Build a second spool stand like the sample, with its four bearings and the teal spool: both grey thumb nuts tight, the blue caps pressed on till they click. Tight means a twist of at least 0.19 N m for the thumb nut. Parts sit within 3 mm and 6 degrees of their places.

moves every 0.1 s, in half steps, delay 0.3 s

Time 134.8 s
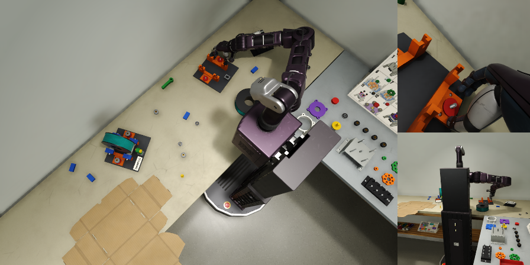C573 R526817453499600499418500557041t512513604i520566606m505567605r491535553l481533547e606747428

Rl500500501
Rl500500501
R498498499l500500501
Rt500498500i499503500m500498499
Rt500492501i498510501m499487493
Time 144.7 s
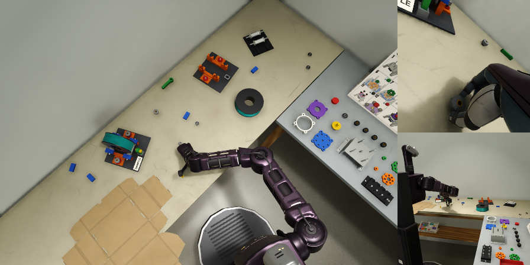C573 R479823322500600500445500583014t513520605i513556606m505537562r491534555l482533550e559764304

Rt501513496i502487495m501500497r500500497l501500498
Rt502516496i503485495
Rm500500497
Rm500500497r500500498l501500498
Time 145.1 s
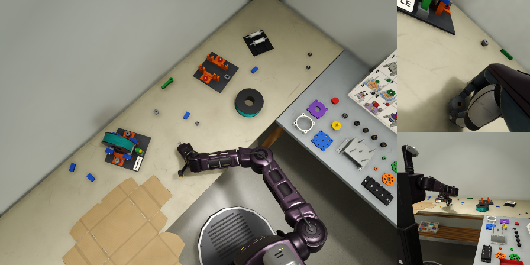C573 R479823322500600500445500583012t512520605i513554606m505537562r491534555l482533550e559764304

Rr500500498
Rm500500497r500500498l500500498
hold
Rm500500497r500500498l500500498
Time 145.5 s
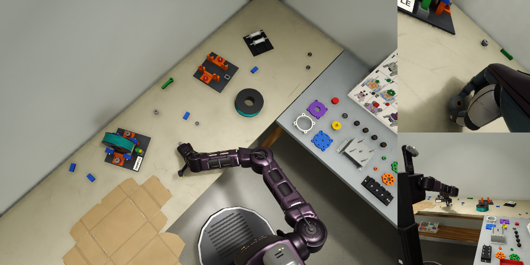C573 R479823322500600500445500583011t513521604i514553605m505537558r491534552l483533547e559764304

R501494498
R503468499
R507442507m500501498r500501498l500501499
R527442535500498500500
R548458565500496500500
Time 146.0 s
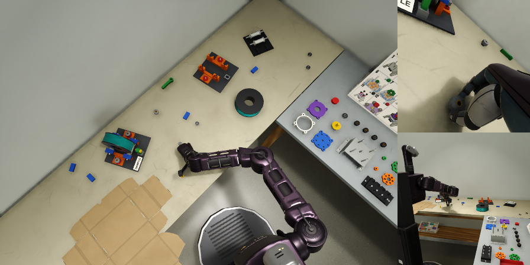C573 R479823322500600500445500583011t513521604i514553605m505537554r492534550l482533545e559764304

R562478584501494498500
R566490589501494498500e558478521
R566496589500494500500t503515496r500501499l500501499e553478518
R564498588500494500500
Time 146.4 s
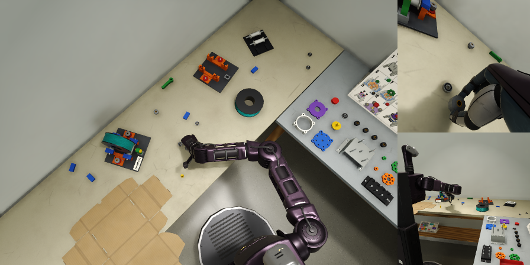C573 R486812332500600500443500582011t513522604i514553605m505538553r492535548l482534544e566758308

R565498586500494500500
R565498586500494500500
R563498582503496499500
R560498580503496499500
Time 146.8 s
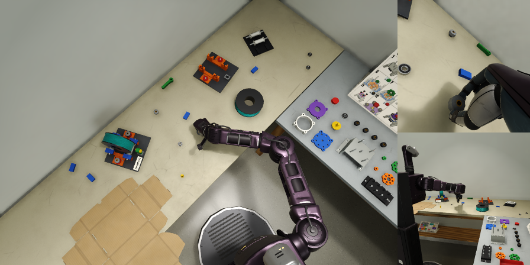C573 R498812348500600500440500580011t514521604i514553605m505538553r492535547l482535543e577754312

R552498570500496500500
R544498557500496500500
R527498532
R508498510503498499500
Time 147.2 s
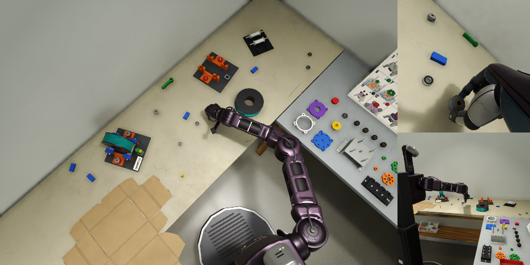C573 R511811366500600500437500578011t514521604i514553605m505538553r492535547l482535543e582753313

hold
hold
hold
hold
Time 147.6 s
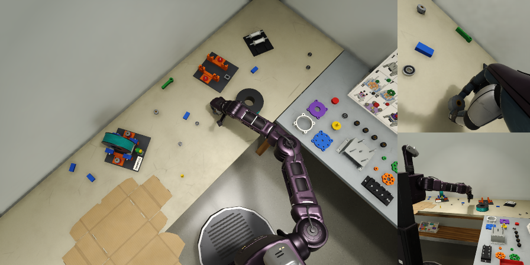C573 R517811375500600500435500576011t514521604i514553605m505538553r492535547l482535543e581753313

hold
hold
R498498496
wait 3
B503499500
B512496500
